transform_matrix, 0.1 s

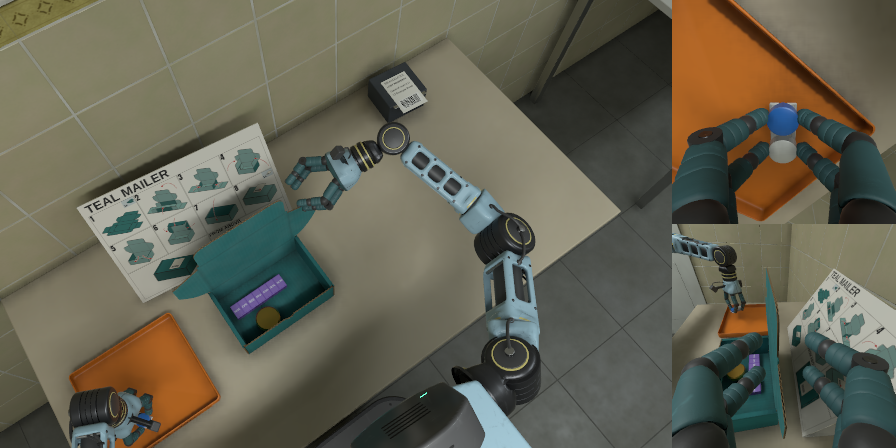R 593 -145 273, 17 94 -29, 99 -16 5, 38, tips 19 -27 131, 19 27 131, -19 27 131, -19 -27 131. L 452 391 53, 0 0 -100, -60 80 0, 23, tips 18 18 131, 19 -20 131, -19 -21 131, -19 19 131. Base. Camera 111 98 1331, 33 -23 -92, -58 -81 -1
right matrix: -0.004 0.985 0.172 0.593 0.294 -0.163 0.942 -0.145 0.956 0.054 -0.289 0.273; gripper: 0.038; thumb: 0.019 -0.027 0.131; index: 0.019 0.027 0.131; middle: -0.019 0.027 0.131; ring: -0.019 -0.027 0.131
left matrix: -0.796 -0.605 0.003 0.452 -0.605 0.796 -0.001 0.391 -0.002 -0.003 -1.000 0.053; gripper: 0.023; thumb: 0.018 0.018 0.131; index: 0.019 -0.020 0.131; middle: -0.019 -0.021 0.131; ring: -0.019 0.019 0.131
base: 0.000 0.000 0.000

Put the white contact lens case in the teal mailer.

right matrix: -0.004 0.985 0.172 0.592 0.293 -0.163 0.942 -0.145 0.956 0.055 -0.288 0.274; index: 0.019 0.027 0.132; ring: -0.019 -0.026 0.131
left matrix: -0.814 -0.580 -0.002 0.456 -0.580 0.814 0.000 0.372 0.001 0.001 -1.000 0.096; gripper: 0.008; thumb: 0.018 0.009 0.128; index: 0.019 -0.004 0.126; middle: -0.019 -0.006 0.126; ring: -0.019 0.005 0.126
